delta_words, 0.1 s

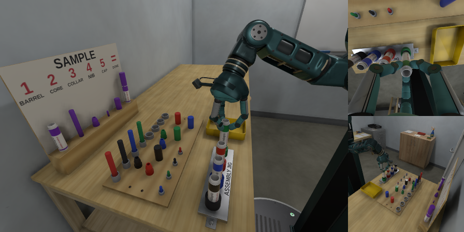R 138 282 423, 0 100 1, 83 -1 56, 18, tips 0 -17 152, 16 9 152, -15 9 152. Base. Camera 406, -3 50 87, 100 6 0

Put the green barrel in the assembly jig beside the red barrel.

R left 1 down 4 close 15t500524486i470482478m528484480 B500500500
